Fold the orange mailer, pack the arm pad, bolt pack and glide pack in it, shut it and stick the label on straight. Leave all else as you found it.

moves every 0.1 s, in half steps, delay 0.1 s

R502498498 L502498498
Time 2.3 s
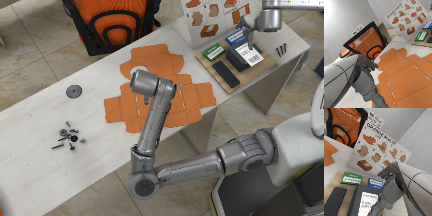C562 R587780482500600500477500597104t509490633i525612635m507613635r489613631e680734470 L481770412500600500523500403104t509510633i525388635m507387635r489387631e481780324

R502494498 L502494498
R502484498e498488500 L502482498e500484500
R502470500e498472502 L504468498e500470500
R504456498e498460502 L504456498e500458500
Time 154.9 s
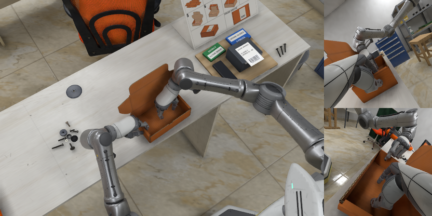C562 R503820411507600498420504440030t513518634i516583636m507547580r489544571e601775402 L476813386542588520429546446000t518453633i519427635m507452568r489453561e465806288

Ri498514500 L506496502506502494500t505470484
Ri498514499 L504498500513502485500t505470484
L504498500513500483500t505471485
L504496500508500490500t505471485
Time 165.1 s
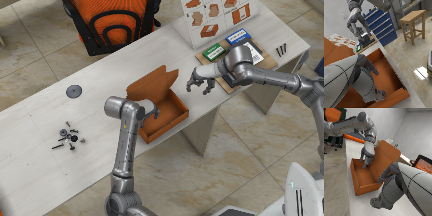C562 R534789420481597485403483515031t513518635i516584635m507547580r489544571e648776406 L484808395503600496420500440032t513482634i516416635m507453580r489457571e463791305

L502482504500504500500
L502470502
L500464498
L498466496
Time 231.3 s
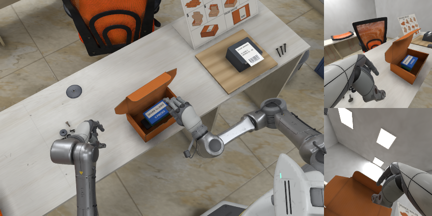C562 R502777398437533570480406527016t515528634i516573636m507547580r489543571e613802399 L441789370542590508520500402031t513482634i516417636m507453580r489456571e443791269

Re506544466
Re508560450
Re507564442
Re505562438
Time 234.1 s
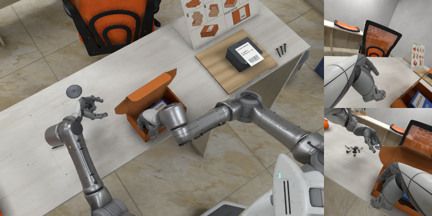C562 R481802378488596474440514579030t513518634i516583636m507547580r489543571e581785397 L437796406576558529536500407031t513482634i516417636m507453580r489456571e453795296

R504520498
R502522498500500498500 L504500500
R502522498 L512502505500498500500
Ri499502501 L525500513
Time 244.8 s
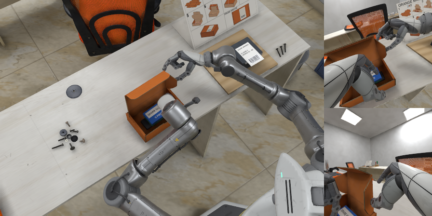C562 R507783438431562463428446545030t513519634i516584635m507547580r489543571e632795405 L506794397532594513557491419032t513482634i516415636m507453580r489456571e458791309

R506460492541474514500 L402488429515506489500
R503462488539474512500 L403488431517508489500
R499468484537476510500 L401490433520510491500
R493482482524484507500 L401490437524514491500
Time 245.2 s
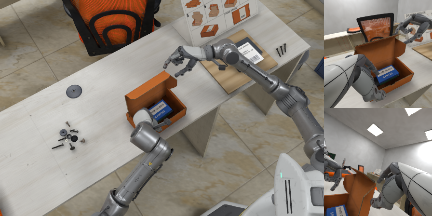C562 R508775436431565469429431513030t513519634i516584635m507547580r489543571e629792407 L485791383540589523552499415031t513482634i517416635m507453580r489456571e447795280

R487494483512492505500 L405488449526518491500
R491500488504496502500 L423480480532524500500
L443472513539530510500
L460464536543532516500
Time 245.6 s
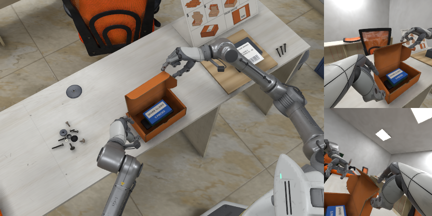C562 R506775434431566470430429506030t513519634i516584635m507547580r489543571e627792407 L468787378545582535535520409031t513482634i516416635m507453580r489456571e445795260

L468460548547534518500
L473458553549536520500
L473460555547536520500
L477464555545534520500
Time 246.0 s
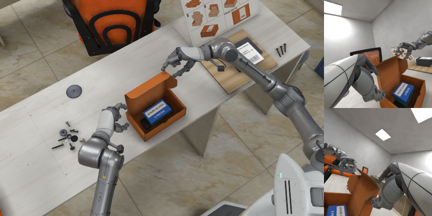C562 R506775434431566470430429506030t513519634i516584635m507547580r489543571e627792407 L461778390545574550505554416031t513482634i517417635m507453580r489456571e444792264

L487470553541530518500
L508486544529520511500
L522500531514510505500
L519504515
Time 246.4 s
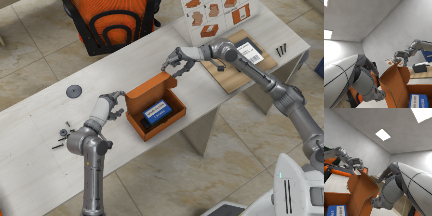C562 R506775434431566470430429506030t513519634i516584635m507547580r489543571e627792407 L461775400548566558487570430031t513482634i517417635m507453580r489456571e446794275

hold
hold
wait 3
L504496498
R504496498
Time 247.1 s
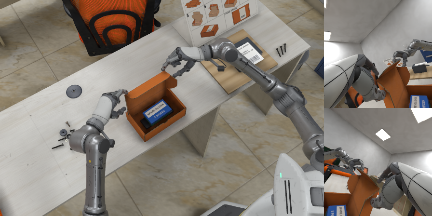C562 R506775434431566470430429506030t513519634i516584635m507547580r489543571e627792407 L462775401548566558487571430031t513482634i517417635m507453580r489456571e446794275

hold
hold
hold
R496502494500502500500 L506500504
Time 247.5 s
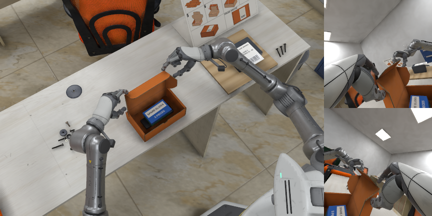C562 R506775434431566470430429506030t513519634i516584635m507547580r489543571e627792407 L462775400548566558487570430031t513482634i517417635m507453580r489456571e446794275

R489506488 L510504510500502500500
R485508485500504500500 L515506515498502500500
R487510479502502502500t500499500 L519508517498502500500
R499512472506494510500 L524510505506506502500
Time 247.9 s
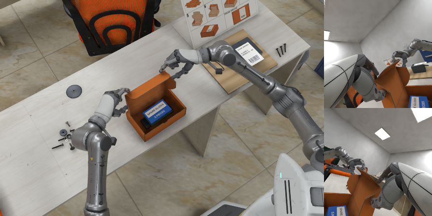C562 R503777431430566471430429507031t513518634i516584635m507547580r489543571e627794406 L464776404549567556486570430031t513482634i517417635m507453580r489456571e447794278

R514512467511488517500 L524508491514510503500
R524516465515484521500 L523510477518512505500
R526518465515480521500 L525512469522516507500t500499499
R526522465515480519500 L524516467524518507500
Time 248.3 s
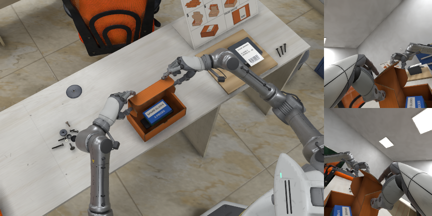C562 R507780424425558470441420492033t513517634i516585635m507547580r489543571e628802400 L469779400551561560477577441032t513483634i517417635m507453580r489456571e451801276

R524526467513480519500t501505499i501496500 L523518469522518507500t501498499
R523532469513478517500t500508499i501491499m500500498r500500498 L521522469520518507500
R521534473515478515500t500507499m500500497r500500497 L519524471518518505500
R519536475517478511500t500504499i501490499m500500496r500500497 L519526473518518505500t501498500
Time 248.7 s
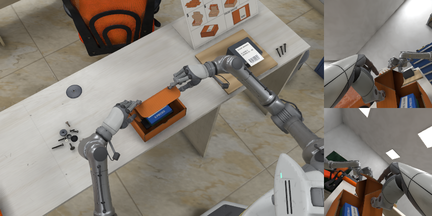C562 R512786418422551465455414475028t514522634i516586635m507547578r489544569e627809395 L474783393556554563466584458032t513483633i517417635m507453580r489456571e457809275

R517538477516478509500t499502500i501492500m500500497r500501497 L517530475516520507500t500498501
R513534483516480507500t499501500m500500497 L517532479515522511500
R508526490512486503500t499501500r500501498 L515532481515520513500
R504514494506492502500t499502500m500500498r500500498 L511526485511518512500
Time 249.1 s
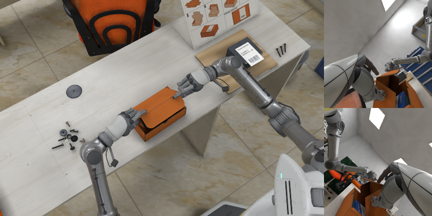C562 R515792414423550460465415460027t514522634i517583635m507547575r489545566e624811393 L477790388561551561455585474031t513482634i517417635m507453580r489456571e461813276

R502506498t499502500i500495499m500500497r500501498 L510518490506514510500t500498500
Rt499500500i500497499 L506508494t500499500
Rt499499500i499499500m500500499
Rt499498500m500500502r500499501 L502500498500502500500
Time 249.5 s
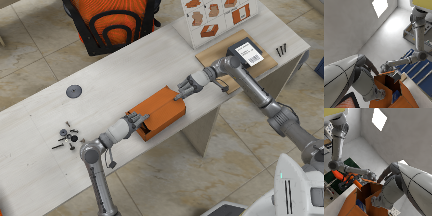C562 R515793413424551460466415459027t514522634i517583635m507547572r489546564e624811393 L478792387562552559450584479030t513481634i516415635m507453580r489456571e461813277

Ri499500500m500500503r500499502 Li500502500
Rt499498500m500500503r500499503 Lt500501500
Rm500500503 Li500503500
Ri500500501r500499502
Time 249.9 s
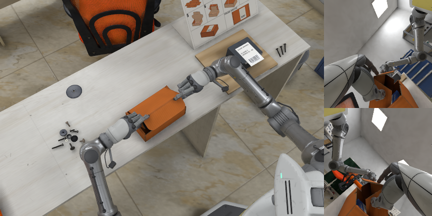C562 R515793413424551460466416459029t514520634i516584635m507547575r489544567e624811393 L478793387562551559450584480031t513481634i516415635m507453580r489456571e461813278

Rm500500502r500499502
L500494500
Rt500499500i500500499m500500501 L498482498
Rm500500501r500500501 L492472498492500506500i500503500
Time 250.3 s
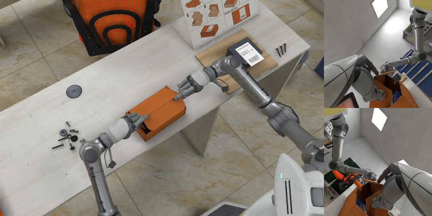C562 R515793414424551460465416459031t513519634i516585636m507547577r489543569e624810393 L478791387562552559450584480031t513482634i516417635m507453580r489456571e460812278

L488472507477500517500i500501500
Rt500503500i500494500 L487478517461500526500i500499500
Rt500506500i501491500m500500499r500501499 L483484525451500530500
Rt500506499m500500497r500501498 L483490527448500535500
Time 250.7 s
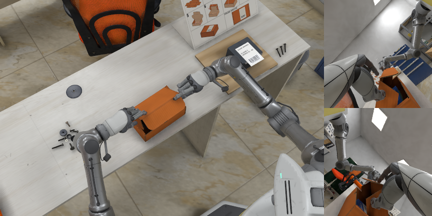C562 R515793413424551460465416459029t514520634i516584635m507547578r489544569e624810393 L474788390552575541437566460030t513482634i516417635m507453580r489456571e450797283

Rt500506499i501492499r500500497 L487494525450498536500i500499500
Rt499504499m500500497r500500497 L495502516461498532500
Rt499503500m500500497r500500497 L504510504477500521500
R506496504t499500500i500495499m500500497 L512514495487500515500
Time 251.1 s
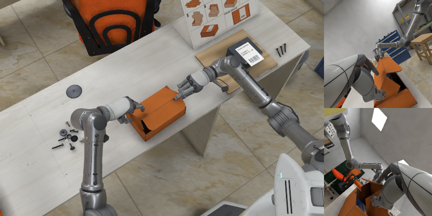C562 R515793413424551460466416459025t514523633i517583635m507547574r489544566e624811393 L472790392534593516426537444031t513482634i516417635m507453580r489456571e444782292

R517488511500500498500t499499501i500497500r500501499 L518514493491500514500
R527482519t499498500i500498500m500500501 L520516493493500512500
R529478521m500500502r500500501 L523526489492500510500e498498496
R525480513500502498500t499496500i499503500m500500507r500499506 L521534483494500508500e500506490
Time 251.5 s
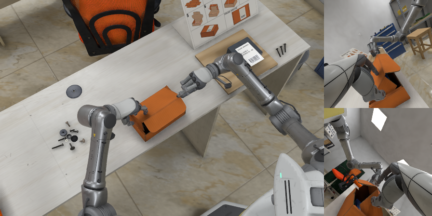C562 R519790417424551460465416459026t514522634i517580635m507547573r489545565e627809395 L475794391525596510423526442031t513482634i516417635m507453580r489456571e443781291

R516486501498506490500m500500507 L517538483
R514488493493512478500r500499505 L513536485
R515488487488520465500i500501500 L508528490
R521486485484528455500e573460524 L506518494
